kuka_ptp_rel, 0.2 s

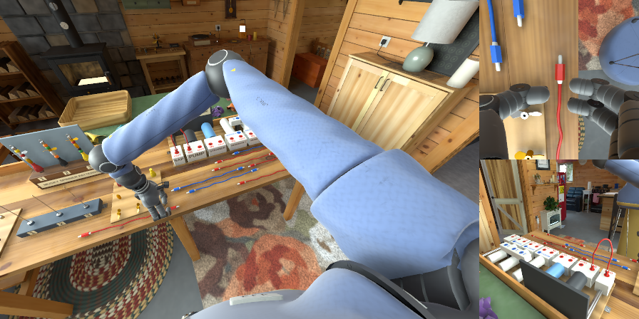R joints 94 -7 -116 94 -74 2 9, 603 198 32, 5 -20 -98, -100 -3 -4, 24, tips 0 -24 158, 15 22 160, -15 23 160. Torso joints 756. Base. Head -16 46. Camera 114 -2 760, 67 -20 -71, -28 -96 1

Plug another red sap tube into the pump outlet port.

PTP_REL {A1 0.92, A2 -0.54, A3 -3.24, A4 -0.39, A5 3.41, A6 2.11, A7 -0.01}
GRIP(24.2)
SET_torso({t1 -1.2})
